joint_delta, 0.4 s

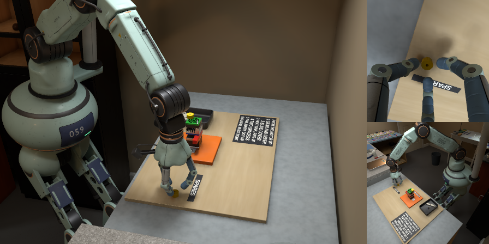R joints 7 43 84 2 44 -114, 550 -71 45, 0 0 -100, -27 96 0, 32, tips 0 -24 147, 21 12 147, -21 12 146. Torso joints 251. Base. Camera 1110 -698 717, -56 67 -49, 78 63 -3

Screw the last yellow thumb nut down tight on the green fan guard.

R498516497495488509501i500500500m500500500 B500500500
